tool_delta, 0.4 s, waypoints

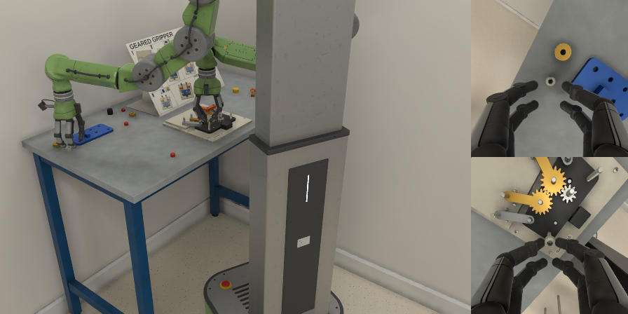R -99 701 1578, 0 100 0, 100 0 -3, 14, tips 18 -14 147, 18 16 147, -18 12 146, -18 -11 146. L -553 737 1473, 0 100 1, 14 -1 99, 36, tips 19 26 146, 18 -26 146, -18 -26 146, -18 26 147. Base. Camera 776, 0 48 88, 100 1 0

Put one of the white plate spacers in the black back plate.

R500499509501501499486t500503499i500495498m500500500r500500500 L500500500500500500501t500500500i500500500m500499500r500500500 B500500500
